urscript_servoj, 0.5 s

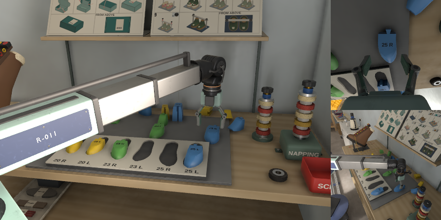R joints 1 94 174 170 0 -94 -28, 851 -8 68, 0 0 -100, 46 -89 0, 76. Torso joints 531. Base. Camera 38 -641 532, 63 68 -37, 73 -68 -2
servoj([0.0103, 1.6384, 0.174, 0.170, 0.0000, -1.6406, -0.4939])
rq_move(52)
set_torso([0.531])
set_base([0.000, 0.000, 0.0000])

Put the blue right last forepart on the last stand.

servoj([-0.0023, 1.6243, 0.187, 0.183, 0.0001, -1.6262, -0.4577])
set_base([0.000, 0.000, -0.0001])
